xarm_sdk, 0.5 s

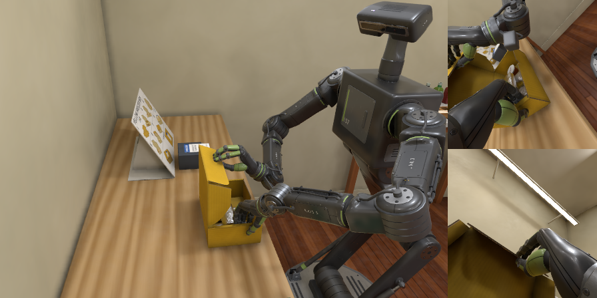R 545 -10 1025, 100 2 -4, 3 1 100, 1, tips 15 39 123, 20 54 126, 4 55 125, -14 53 123, -27 47 108. L 467 142 859, 27 2 -96, -10 99 -1, 5, tips 15 -41 123, 20 -59 125, 4 -62 125, -12 -63 121, -27 -63 109. Base. Camera 686 914 1565, -15 -87 -47, -99 16 2
right.set_servo_cartesian([544.7, -10.0, 1025.4, 92.0, 0.4, 91.0])
right.set_gripper_position(5)
right.move_thumb(14.7, 39.0, 123.4)
right.move_index(20.1, 54.3, 126.4)
right.move_middle(4.0, 54.9, 124.8)
right.move_ring(-14.0, 53.0, 123.4)
right.move_little(-26.6, 47.4, 108.5)
left.set_servo_cartesian([467.3, 142.1, 858.9, -179.3, 16.0, -173.9])
left.set_gripper_position(41)
left.move_thumb(14.8, -41.0, 123.5)
left.move_index(20.4, -59.4, 124.5)
left.move_middle(3.9, -61.6, 124.6)
left.move_ring(-12.3, -63.0, 121.5)
left.move_little(-27.4, -63.3, 108.9)
base.move(0.0, 0.0, 0.0)

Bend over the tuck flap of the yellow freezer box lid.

right.set_servo_cartesian([543.3, -11.4, 1028.1, 100.4, 0.1, 91.1])
right.set_gripper_position(0)
right.move_thumb(14.8, 46.9, 121.5)
right.move_index(18.2, 45.9, 124.2)
right.move_middle(3.4, 51.9, 123.6)
right.move_ring(-13.3, 50.0, 122.4)
right.move_little(-27.7, 48.5, 108.5)
left.set_servo_cartesian([466.8, 143.2, 857.6, -179.6, 15.3, -173.8])
left.set_gripper_position(0)
left.move_thumb(16.8, -49.0, 120.4)
left.move_index(20.4, -56.4, 123.5)
left.move_middle(3.9, -59.6, 123.6)
left.move_ring(-12.3, -62.0, 121.5)
left.move_little(-27.4, -62.3, 108.9)
